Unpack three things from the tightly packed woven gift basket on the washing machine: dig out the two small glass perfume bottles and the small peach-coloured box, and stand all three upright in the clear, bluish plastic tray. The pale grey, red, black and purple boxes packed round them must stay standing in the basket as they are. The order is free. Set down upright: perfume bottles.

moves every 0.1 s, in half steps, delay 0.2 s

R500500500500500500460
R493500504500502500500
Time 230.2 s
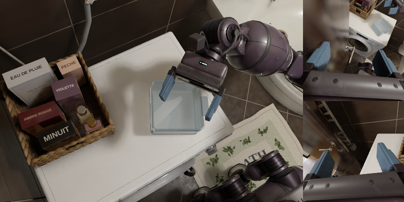C571 R531631291456518412415524547094e630657328 L583581181432555548561507579094e658511097

R483502511503504500500
R463504523507508499500
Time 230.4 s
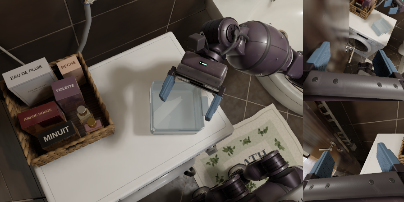C571 R531631291456518412415524547094e630657328 L583581181432555548561507579094e658511097

R440508537511512497500
R421510548514516497500
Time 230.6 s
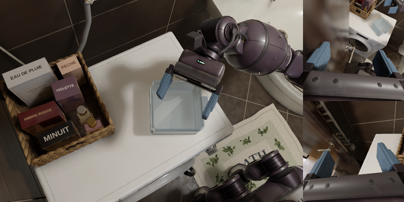C571 R527632293453520414417523550084e628656329 L583581181432555548561507579094e658511097

R409510553516520499500
R405510558516522499500
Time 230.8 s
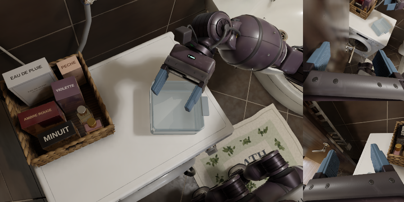C571 R522633297451523416419522554063e626655330 L583581181432555548561507579094e658511097

R404512559517522497500
R404512559517522497500
